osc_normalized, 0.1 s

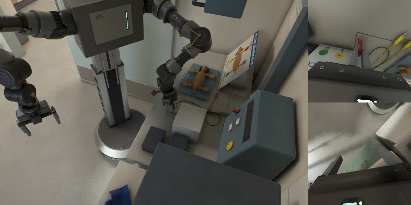R 419 -474 1129, 0 0 -100, 0 100 0, 110. L 460 176 893, 22 16 -96, -60 80 -1, 12. Base. Camera 1100 -346 1873, -56 35 -75, 52 86 1

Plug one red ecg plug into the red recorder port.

[0.000, 0.000, 0.000, 0.000, 0.000, 0.000, -1.00, 0.020, 0.000, -0.008, 0.000, 0.000, 0.000, 1.00, 0.000, 0.000, 0.000]
